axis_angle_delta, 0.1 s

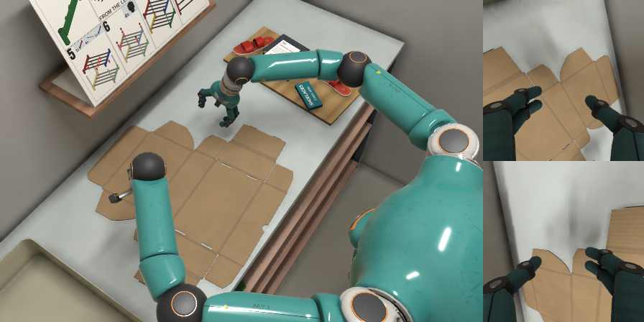R 714 -166 95, 38 5 -92, -92 -8 -38, 66, tips 0 -42 146, 12 41 147, -12 41 147. L 665 207 160, 35 -6 -93, 83 -44 34, 66, tips 0 42 146, 12 -41 147, -12 -41 147. Base. Camera 121 565 1195, 32 -47 -82, -83 -56 0

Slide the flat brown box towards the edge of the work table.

right position: 0.0 0.0 -0.2; gripper: 6.7; thumb: 0.0 0.0 0.0; index: 0.0 0.0 0.0; middle: 0.0 0.0 0.0
left position: 2.1 1.5 -2.0; rotation: -0.21 -0.28 0.94 9.0; thumb: 0.0 -0.1 0.0; index: 0.0 0.0 0.0; middle: 0.0 0.0 0.0
base: 0.0 0.0 0.0
